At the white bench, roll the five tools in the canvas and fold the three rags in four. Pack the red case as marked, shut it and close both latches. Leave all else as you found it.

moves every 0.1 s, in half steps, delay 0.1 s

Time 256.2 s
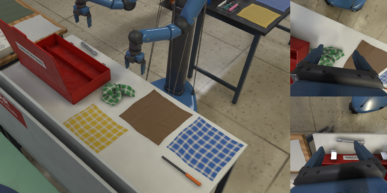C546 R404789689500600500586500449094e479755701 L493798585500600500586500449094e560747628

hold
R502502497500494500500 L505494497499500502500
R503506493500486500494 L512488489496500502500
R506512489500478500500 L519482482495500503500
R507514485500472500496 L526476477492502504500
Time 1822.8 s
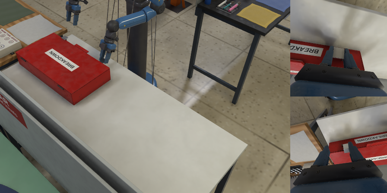C546 R385787690480596478574500433060e437749769 L442813622472590468576500435034e526750684

L495480496
L495480496
L494480495
L493480492
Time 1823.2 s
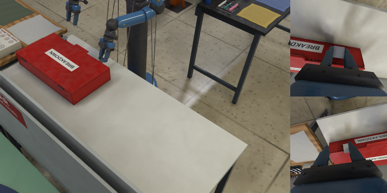C546 R385787690480596478574500433060e437749769 L441810621472591468576500435034e525750684

L492480491
L490482490
L490486490
L490488490
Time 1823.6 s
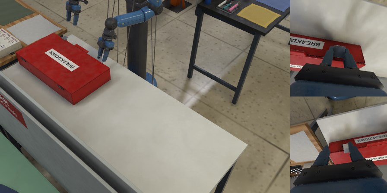C546 R385787690480596478574500433060e437749769 L440807620473591468576500435034e523751683

L490488490
L492490491
hold
hold
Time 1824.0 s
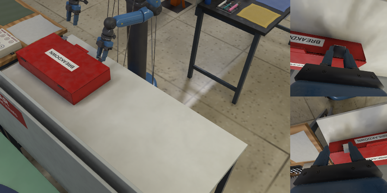C546 R385787690480596478574500433060e437749769 L439806618472591468576500435034e521751682

L497496498
hold
hold
L495494496
L494492495
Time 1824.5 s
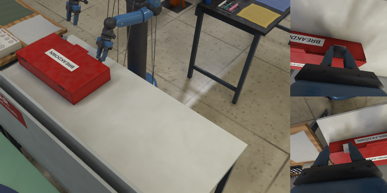C546 R385787690480596478574500433060e437749769 L439806618472591468576500435034e521751682

L493490492
L492490491496500502500
L493490492
L492488494
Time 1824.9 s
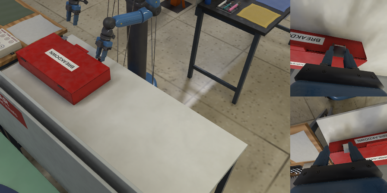C546 R385787690480596478574500433060e437749769 L438805617472590468576500435034e520752681

L492488494
L492488494
L492488494
L492488491
